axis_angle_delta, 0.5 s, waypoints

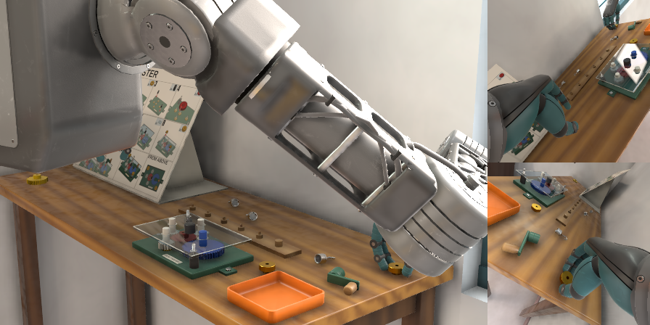R 535 -275 815, 0 -1 -100, 30 95 -1, 25, tips 15 24 124, 24 65 125, 6 64 125, -10 40 66. L 470 299 942, 0 0 -100, -77 64 0, 16, tips 15 -25 124, 15 -69 125, 6 -43 74, -10 -40 66. Base. Camera -546 -700 1278, 80 54 -24, 56 -83 -1

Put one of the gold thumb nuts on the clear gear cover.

right position: -0.7 0.9 2.0; rotation: -0.02 0.03 1.00 2.0; gripper: 0.7; thumb: 0.1 1.5 -0.3; index: -0.1 -0.9 -0.2; middle: 0.0 -0.5 -0.3; ring: 0.0 0.0 -0.5
left position: 0.0 0.0 0.0; thumb: 0.0 0.0 0.0; index: 0.1 0.0 0.0; middle: 0.0 -0.1 0.0; ring: 0.0 0.0 0.0
base: 0.0 0.0 0.0
